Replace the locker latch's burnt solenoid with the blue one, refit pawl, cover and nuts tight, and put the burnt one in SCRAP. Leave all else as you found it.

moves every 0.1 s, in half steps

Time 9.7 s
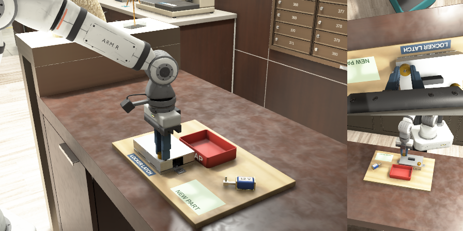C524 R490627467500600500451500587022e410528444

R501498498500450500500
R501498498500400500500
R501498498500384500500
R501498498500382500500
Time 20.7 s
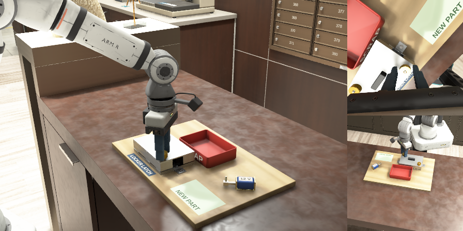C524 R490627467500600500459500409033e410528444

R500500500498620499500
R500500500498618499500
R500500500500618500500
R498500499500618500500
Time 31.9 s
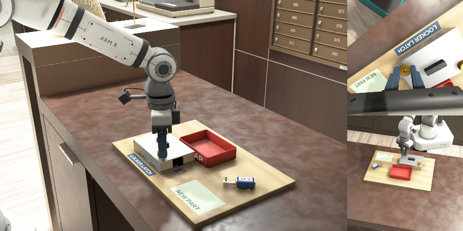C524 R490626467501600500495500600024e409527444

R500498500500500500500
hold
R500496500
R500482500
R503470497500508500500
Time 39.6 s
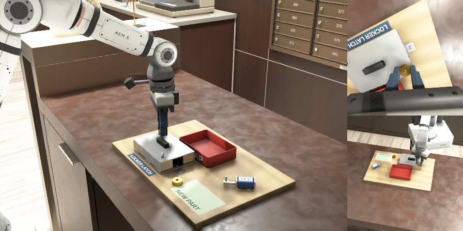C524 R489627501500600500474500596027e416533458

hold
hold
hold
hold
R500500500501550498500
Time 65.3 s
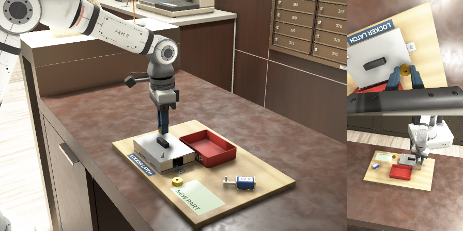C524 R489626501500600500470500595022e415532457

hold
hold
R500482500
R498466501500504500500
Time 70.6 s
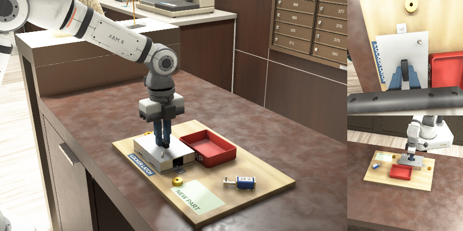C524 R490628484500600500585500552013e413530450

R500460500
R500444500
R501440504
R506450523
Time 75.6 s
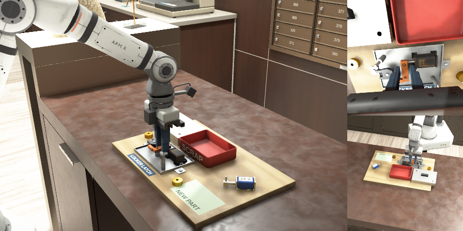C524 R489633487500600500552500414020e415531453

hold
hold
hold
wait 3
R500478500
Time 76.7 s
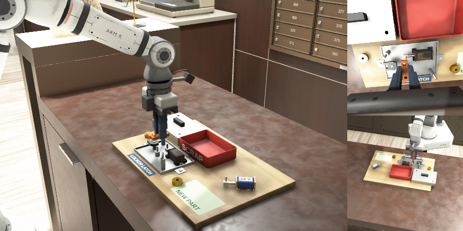C524 R487622488500600500552500414013e410529451

R435482544
R422520553
R422550553
R441568539502498501500
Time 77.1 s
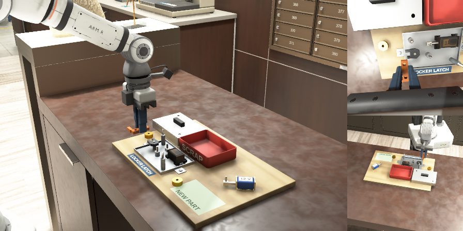C524 R472625499500600499552499414013e403527452

R464568523
R485552508
R495534503
R498514499
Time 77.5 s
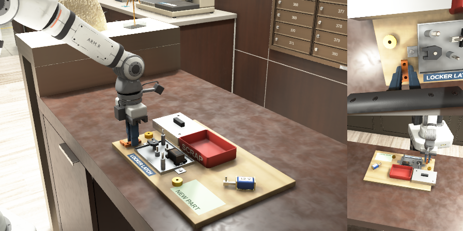C524 R467637502500600500552500415013e405528455

R500504500
hold
hold
R500502500500500500510
R500502500500500500507
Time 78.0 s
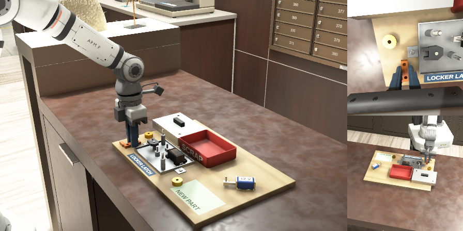C524 R467637502500600500552500415013e405528456

hold
hold
R502492501
R502480501
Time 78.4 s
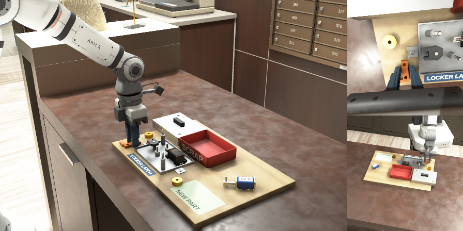C524 R467637502500600500552500415020e405528455

R500468500
R499458498
R510458493500514500500
R526468482500540500500
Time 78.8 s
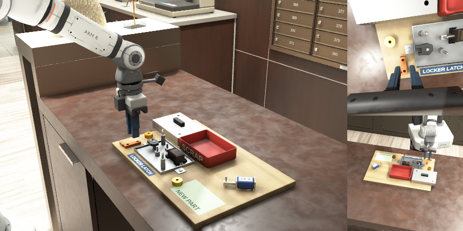C524 R469628501500600500545500411020e402527453

R544480469500564500516
R560488459500584500500
R568496451498596501500
R571500450498600499500
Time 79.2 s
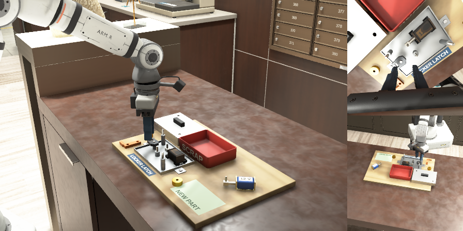C524 R482626491499600500482500402036e407528452

R568500451500600500500
R568502451501598498500
R562504458499586498500
R547502468498566499500
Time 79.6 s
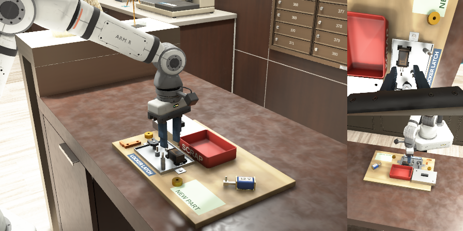C524 R496627481500600500424500435036e416531450

R527500479500542500500
R513500489500522500500
R505500497
hold
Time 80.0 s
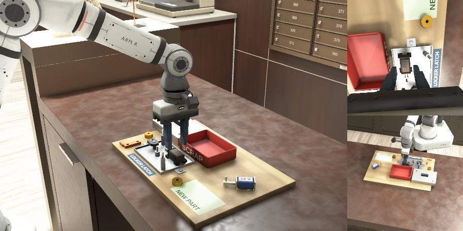C524 R499627479499600500415500447036e419532450

hold
R500500500
hold
R500512500
R499530498
R499538498
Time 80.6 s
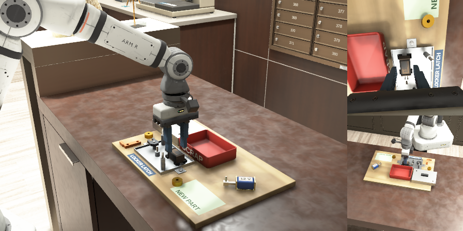C524 R498630479499600500415500447036e420533450

R498530499501500498500
R498518499
hold
hold
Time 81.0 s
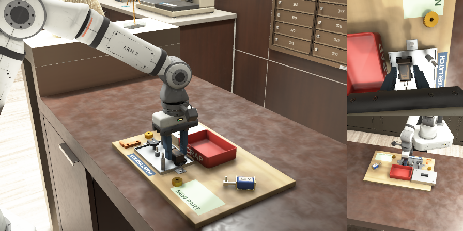C524 R498634479500600500415500447036e421533451

R500498500500500500464
hold
R500500500
hold
hold
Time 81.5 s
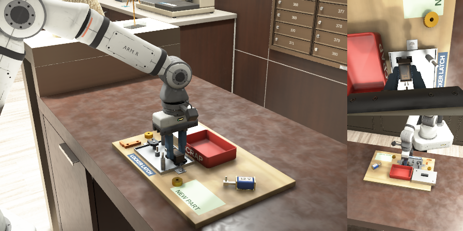C524 R498634479500600500415500447026e421533451

hold
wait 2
R500488500
R500476500
R500464500
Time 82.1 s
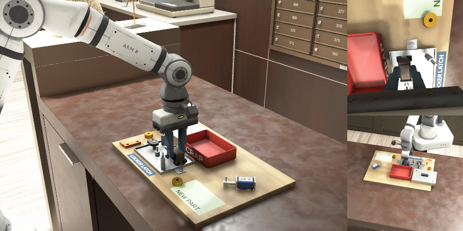C524 R498632479500600500415500447025e420533450

R504458501500498500500
R524462505500486500500
R549470512500472500500
R581484521500460500500
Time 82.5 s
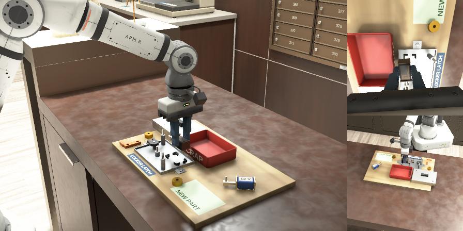C524 R504624480500600500421500438025e422534451

R599494524500450500500
R586500520500456500500
R558498515500470500500
R531494509501484498500
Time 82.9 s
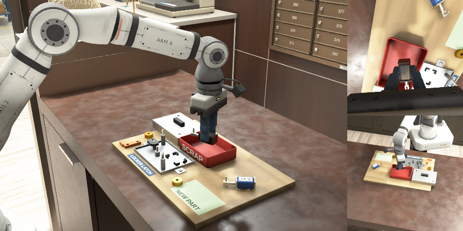C524 R521623484499600500444500417025e436544455

R515498504501494498500
hold
hold
R498498499500500500500
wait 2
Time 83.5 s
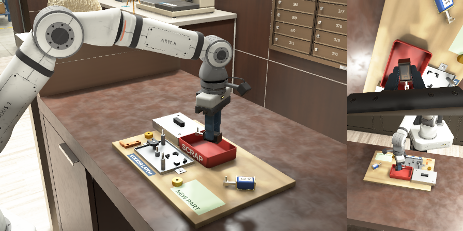C524 R523623485500600500446500416025e437545456

hold
R499518504
R498538506
R498548506
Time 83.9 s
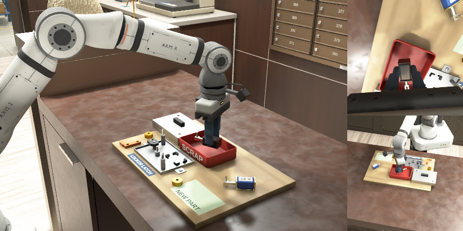C524 R523629486500600500446500416025e438546456

R499542502
R500530500
R500516500
hold
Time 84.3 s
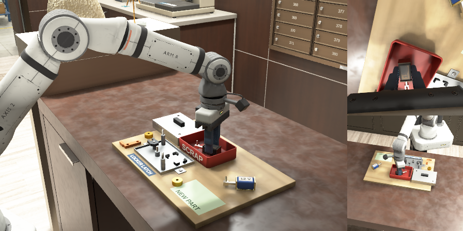C524 R523634486500600500446500416025e440547457

hold
R500504500500500500510
R500504500500500500509
hold
hold
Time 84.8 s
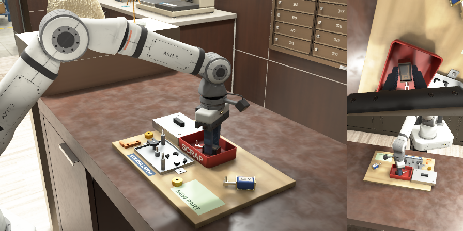C524 R523634486500600500446500416034e440547457

hold
hold
R501486498
R501464498
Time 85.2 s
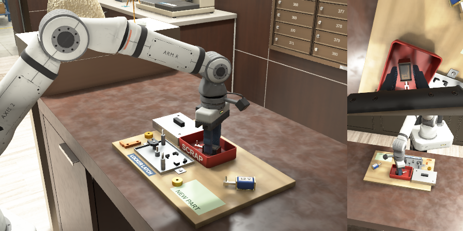C524 R523633486500600500446500416034e439547457

R504454485500494500500
R515462463500486500500
R528480431500478500503
R540492403500470500500
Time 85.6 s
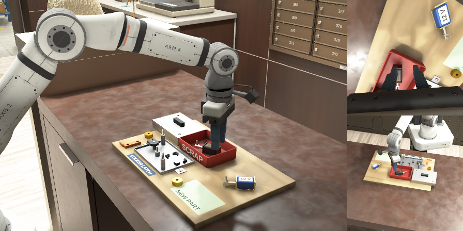C524 R527626475500600500457500410037e439546453

R547500387500464500500
R549506381500462500500
R542508396500466500500
R531508421500474500500
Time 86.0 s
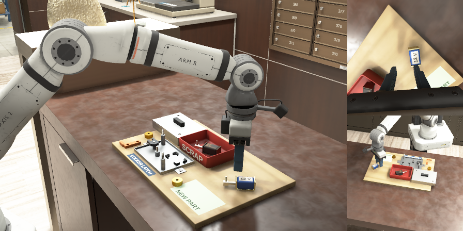C524 R537627451500600501482501402037e446550443

R521504450498484499500
R510502474498492499500
R503500490
R501500498
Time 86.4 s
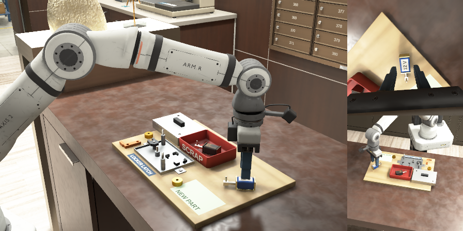C524 R539627446500600500488500401037e448551440

hold
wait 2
R502522501
R504540499
R504538499
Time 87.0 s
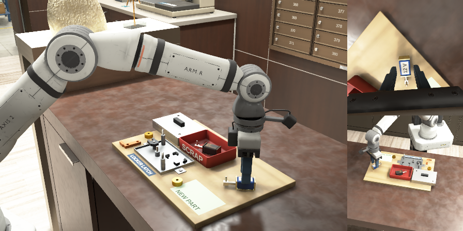C524 R540632446500600500488500401037e449553440

R502524499
R500510500500500500500
hold
R500500500500500500463
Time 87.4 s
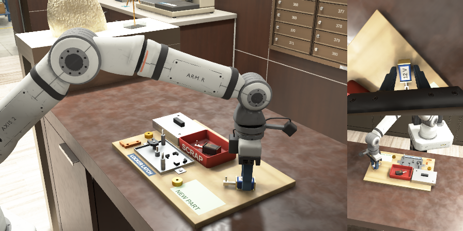C524 R540635446500600500488500401037e450554440

hold
hold
hold
hold
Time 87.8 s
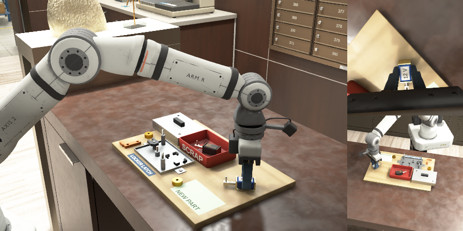C524 R540635446500600500488500401025e450554440

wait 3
R498488499
R495474503500502500500
R481460515500514500500
R462456531500526500500
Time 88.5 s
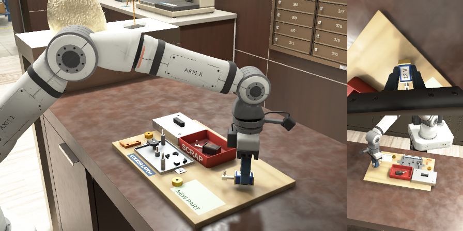C524 R538631447500600500483500401025e448551440

R435460552500540500500
R414466567500552500500
R406476575500558500500
R404486574500558500500
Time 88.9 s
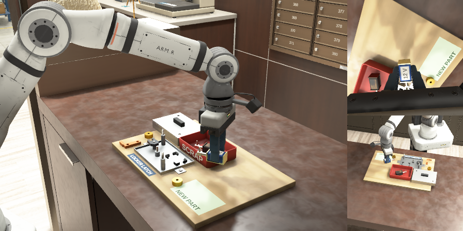C524 R521624461501600500449500414025e433540445

R404494574499558502500
R406502573501556502500
R425514558502546501500
R447524539500534500500
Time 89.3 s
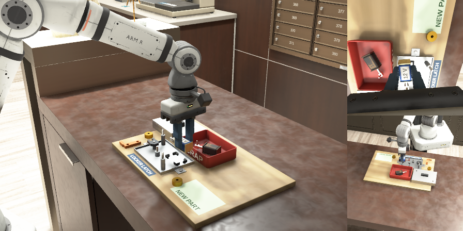C524 R502624476500600500420500440025e420532449

R473534521500518500500
R493536509
R500524500
R501508498
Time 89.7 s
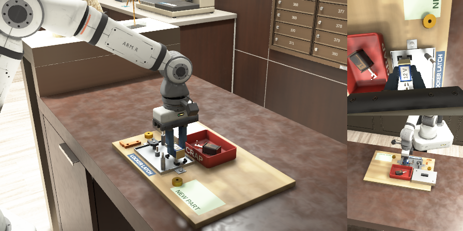C524 R499631479500600500415500447025e420533450

hold
hold
R500504500
R500510500500502500500
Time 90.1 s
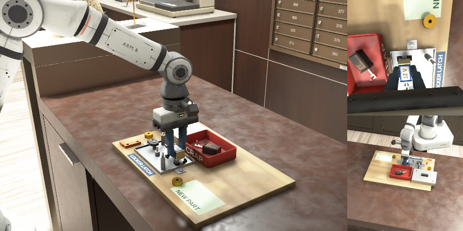C524 R499632479500600500415500447025e420533450

R500514500
R500516500
R500510500
hold
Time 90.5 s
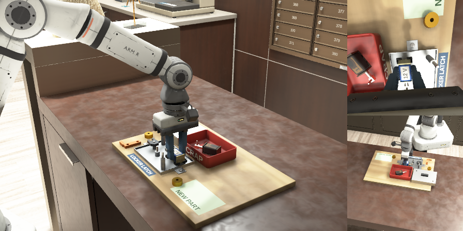C524 R499635479500600500415500448025e421533451

R500502500
hold
R500502500500500500510
R500502500500500500509
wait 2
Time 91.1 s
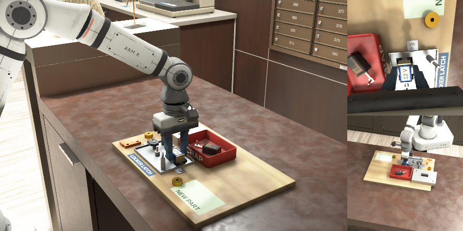C524 R499635479500600500415500448034e421534451

R500496500
R500478500
R498458501500496500500
R482456512500474500500
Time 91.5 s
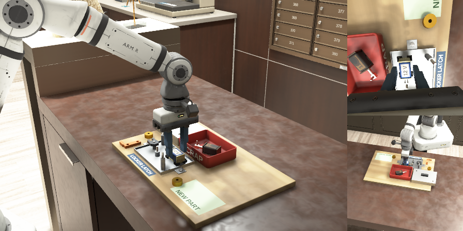C524 R499630479500600500415500447034e419533450

R464466525499446502488
R445476538499422502500
R432484547502406501500
R425494551502400501500
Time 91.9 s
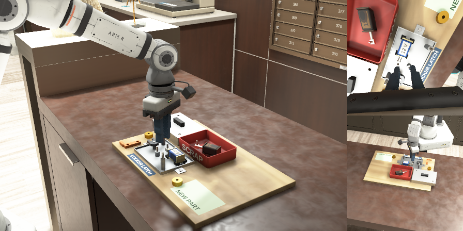C524 R488625487500600500455500410022e411529451

R425500551500400500500
R427506550500400500500
R432512547499404502500
R448520535499424502500
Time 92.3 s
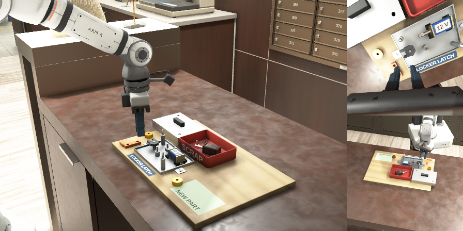C524 R472626498500600500529499404022e402527452

R468524524501450502500
R482518512502472501500
R493508504500488500500
R498502501500496500500
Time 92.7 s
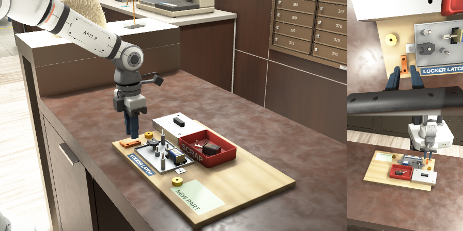C524 R467630501500600500552500415022e402527453

hold
hold
hold
R500520500
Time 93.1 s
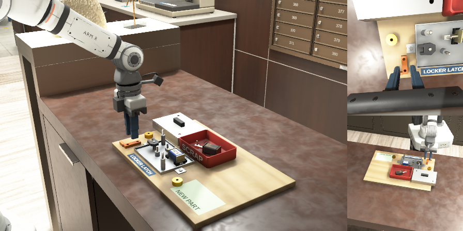C524 R467630501500600500553500415022e402527453

R501538502
R501536502
R499524502
R500510500
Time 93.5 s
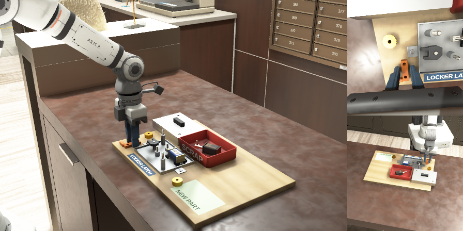C524 R467637502500600500552500415022e405528455

R500504500
hold
R500500500500502500478
hold
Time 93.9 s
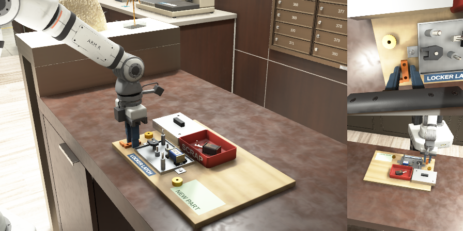C524 R467637502500600500552500414020e405528456

hold
hold
hold
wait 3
R500490500
